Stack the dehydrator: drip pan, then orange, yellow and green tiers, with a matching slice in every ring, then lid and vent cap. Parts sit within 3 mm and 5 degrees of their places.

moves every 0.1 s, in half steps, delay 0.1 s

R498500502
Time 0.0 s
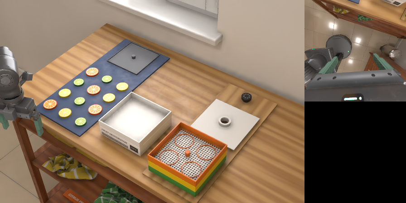C543 R387768507500600500596500472110e297692498

B500498500
B501492500
R500498500 B503483500
B504474500
B505466500
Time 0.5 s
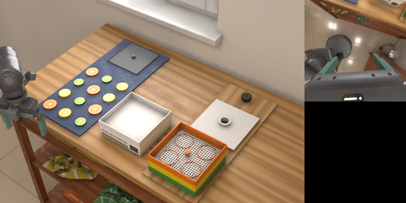C543 R395768506500600500596500472110e303692497

B506459500
B507452500
B508447500
B509442500
B509438500
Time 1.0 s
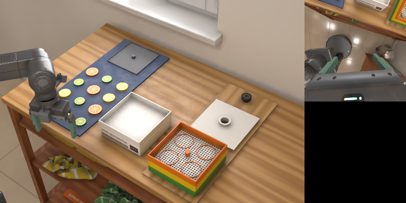C543 R421768503500600500596500472110e330692493

B510434500
B510432499
B510431499
R498500500 B510432500
B510433500
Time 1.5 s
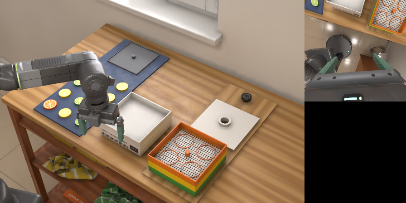C543 R458768497500600500596500472110e368692488

B510435500
B509438500
B509442500
B508447500
B507453500
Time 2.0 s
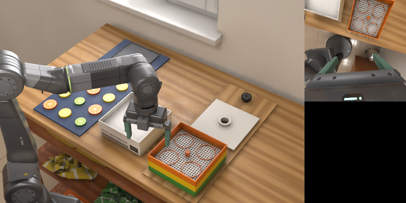C543 R492768493500600500596500472110e401692484

B506460500
B505467500
B504475500
B502483500
B501491500
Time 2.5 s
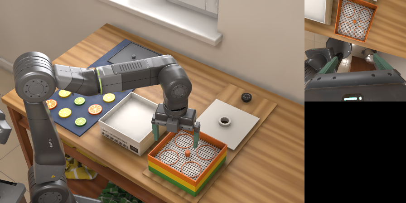C543 R508768491500600500596500472110e417692482

hold
hold
hold
hold
hold
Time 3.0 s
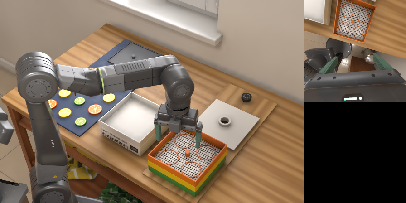C543 R509768491500600500596500472110e418692482

hold
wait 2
R498502500e502490500
Re506478501
R498500502e508470502
Re508468502
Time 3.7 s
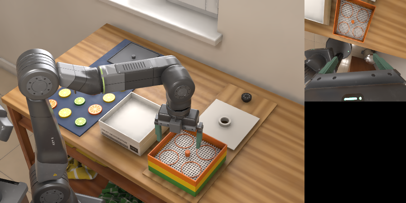C543 R509768491500600500596500472110e419688482

R498498502e508470502
Re506476501
hold
hold
hold
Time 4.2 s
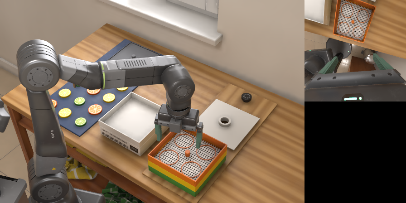C543 R509768491500600500596500472110e421683482

hold
hold
R494504521502500498460
R487512544502502498460
R479520573504504499460
R475526597507504497460
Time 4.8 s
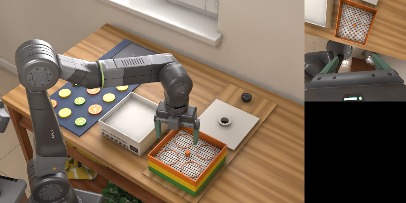C543 R506771503501600503595500470072e420683483

R473528607507504497460
R473528607507504497476
R473530607507504497500
R472530609507506497500
R472530609507506497500
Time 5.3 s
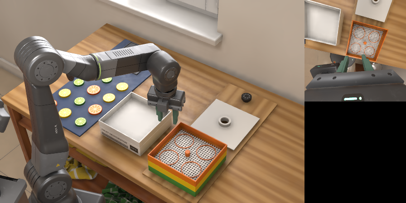C543 R499780532504600507594499466040e421684489

R472528609509504498500
R473528607509504498500
R475530607509504496500
R474530609507504495500
R474528609507504497500
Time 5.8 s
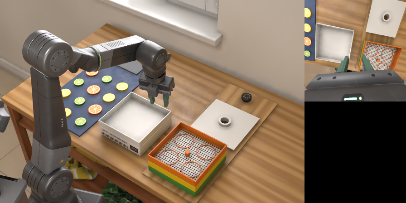C543 R493787559507599513593498463040e425686500

R475530607509504498500
R475530607509506498500
R473528607509506498500
R473528607507504497500
R475528605507504497500
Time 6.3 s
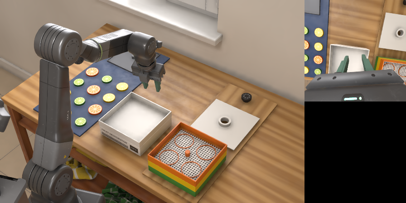C543 R486795589510598518591498458040e428691517

R475530605509504498500
R475528607509504496500
R473528605507504495500
R473528605509504498500
R475528605509504498500
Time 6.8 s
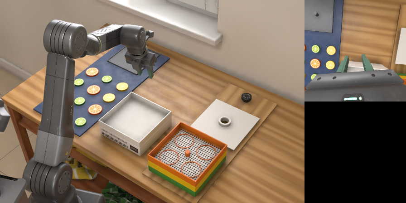C543 R479804621514596524589499454040e428701536

R475528605507504497500
R473528605507504497500
R475528605509504498500
R475528605509504498500
R475528603507504495500
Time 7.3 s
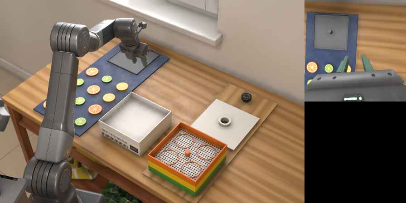C543 R472813651518594529587499450040e426717555

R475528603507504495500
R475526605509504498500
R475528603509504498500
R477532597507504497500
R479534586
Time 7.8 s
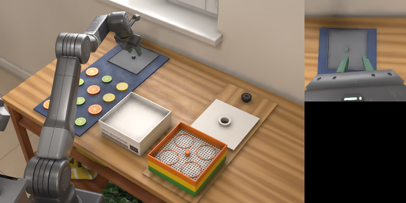C543 R466820676521592533585499447040e423741573

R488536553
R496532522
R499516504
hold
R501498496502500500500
